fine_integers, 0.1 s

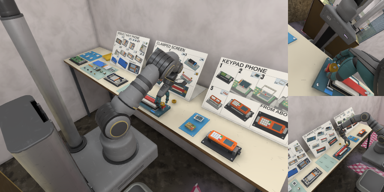R 425 97 64, 0 0 -100, -99 15 0, 37, tips 13 14 104, 20 64 105, 5 65 105. Base. Camera -132 -418 680, 51 62 -59, 72 -68 -9
42537,9706,6437,-20461,23816,21,3748,1316,1432,10417,1990,6423,10540,526,6458,10529,0,0,0

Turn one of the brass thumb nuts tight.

42592,9982,6384,-25742,17995,18,3777,1322,1411,10418,1993,6436,10543,527,6478,10527,-1,-10,0
